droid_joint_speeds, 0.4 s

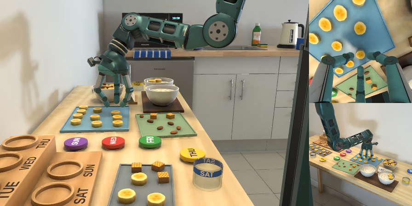R joints 3 8 92 30 -74 129, 474 33 872, 0 -1 -100, -69 -73 1, 37, tips 0 -27 153, 23 13 153, -24 14 152. Torso joints 790. Base. Camera 104 850 1109, 27 -93 -26, -96 -28 0

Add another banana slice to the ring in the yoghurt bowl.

[0.00, 0.00, -0.04, 0.02, 0.03, -0.02, 0.75, 0.000, 0.000, 0.000, 0.000, 0.000, 0.000, 0.000, 0.000, 0.000, 0.000, 0.000, 0.000, 0.000]
